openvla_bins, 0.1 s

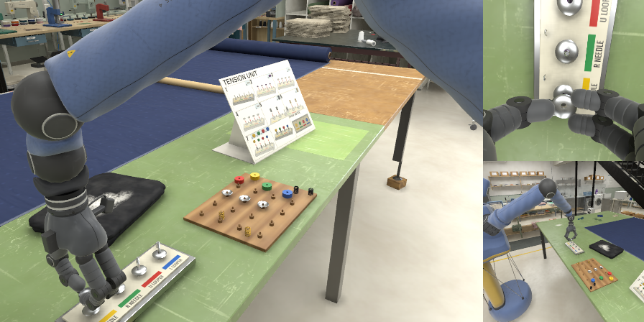R -269 232 685, 0 91 42, 86 22 -47, 15, tips 0 -21 159, 15 17 160, -15 16 160. Base. Camera 1422, 0 -90 -43

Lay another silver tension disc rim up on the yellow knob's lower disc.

128 129 129 128 128 128 21 128 128 128 128 128 128 128 128 128 128 128 128
